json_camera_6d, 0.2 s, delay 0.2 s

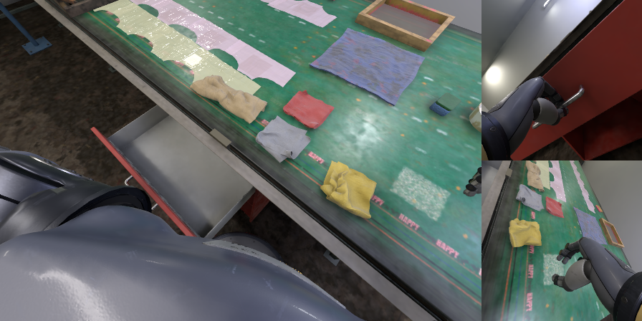R 442 74 351, 0 47 88, -30 -84 45, 31, tips 15 24 124, 24 69 126, 6 70 125, -10 40 66, -21 39 59. L -359 142 709, 43 -14 89, -52 77 37, 0, tips 15 -39 123, 17 -54 125, 4 -54 125, -13 -57 122, -29 -52 110. Base. Head 22 62. Camera 1346, 0 -47 -88
{"right": {"position": [0.442, 0.074, 0.351], "rotation": [-0.952, 0.269, -0.144, -0.305, -0.841, 0.447], "gripper": 0.031, "thumb": [0.015, 0.024, 0.124], "index": [0.024, 0.069, 0.126], "middle": [0.006, 0.070, 0.125], "ring": [-0.010, 0.040, 0.066], "little": [-0.021, 0.039, 0.059]}, "left": {"position": [-0.359, 0.142, 0.709], "rotation": [0.740, 0.620, -0.261, -0.515, 0.771, 0.373], "gripper": 0.000, "thumb": [0.015, -0.039, 0.123], "index": [0.017, -0.054, 0.125], "middle": [0.004, -0.054, 0.125], "ring": [-0.013, -0.057, 0.122], "little": [-0.029, -0.052, 0.110]}, "base": [0.000, 0.000, 0.000], "head": [0.386, 1.083]}

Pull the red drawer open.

{"right": {"position": [0.443, 0.074, 0.351], "rotation": [-0.952, 0.269, -0.143, -0.305, -0.842, 0.446], "gripper": 0.031, "thumb": [0.015, 0.024, 0.124], "index": [0.024, 0.070, 0.125], "middle": [0.006, 0.071, 0.125], "ring": [-0.010, 0.040, 0.066], "little": [-0.021, 0.039, 0.059]}, "left": {"position": [-0.366, 0.151, 0.703], "rotation": [0.738, 0.616, -0.275, -0.516, 0.778, 0.359], "gripper": 0.000, "thumb": [0.019, -0.069, 0.108], "index": [0.020, -0.037, 0.117], "middle": [0.005, -0.044, 0.120], "ring": [-0.012, -0.053, 0.120], "little": [-0.027, -0.050, 0.109]}, "base": [0.000, 0.000, 0.000], "head": [0.387, 1.083]}
